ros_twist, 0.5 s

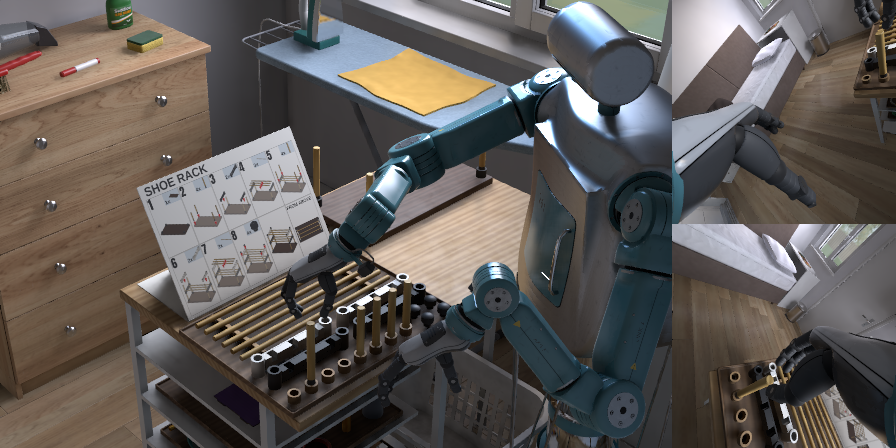R 575 11 195, 0 0 -100, 96 -28 0, 31, tips 15 24 125, 23 70 125, 6 70 126. L 444 311 234, 0 0 -100, -100 0 0, 96, tips 15 12 123, 21 -106 124, 4 -106 125. Base. Camera 811 1601 1362, -15 -84 -52, -98 17 0

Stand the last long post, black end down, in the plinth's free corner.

right_twist: {linear: {x: 0.000, y: 0.002, z: -0.038}, angular: {x: 0.00, y: 0.00, z: 0.00}}
right_gripper: {position: 0.030}
right_thumb: {thumb_x: 0.000, thumb_y: 0.004, thumb_z: 0.000}
right_index: {index_x: 0.000, index_y: -0.002, index_z: 0.000}
right_middle: {middle_x: 0.000, middle_y: -0.003, middle_z: 0.000}
left_twist: {linear: {x: 0.000, y: 0.000, z: 0.000}, angular: {x: 0.00, y: 0.00, z: 0.00}}
left_gripper: {position: 0.096}
left_thumb: {thumb_x: 0.000, thumb_y: 0.000, thumb_z: 0.000}
left_index: {index_x: 0.000, index_y: 0.000, index_z: 0.000}
left_middle: {middle_x: 0.000, middle_y: 0.000, middle_z: 0.000}
cmd_vel: {linear: {x: 0.000, y: 0.000}, angular: {z: 0.000}}
